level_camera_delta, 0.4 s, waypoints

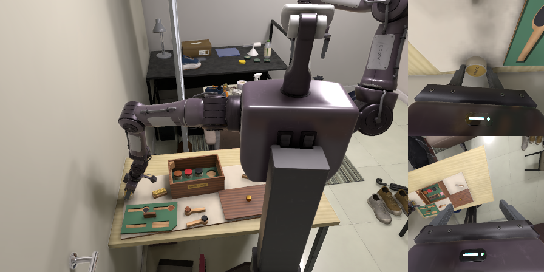R 405 421 1097, 0 100 0, 100 0 -10, 110. L -411 1040 943, -42 91 4, -10 0 -100, 49. Base. Camera 1878, -2 60 80, 100 3 0

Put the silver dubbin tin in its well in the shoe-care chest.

R500500500 L505483502500503500491 B500500500
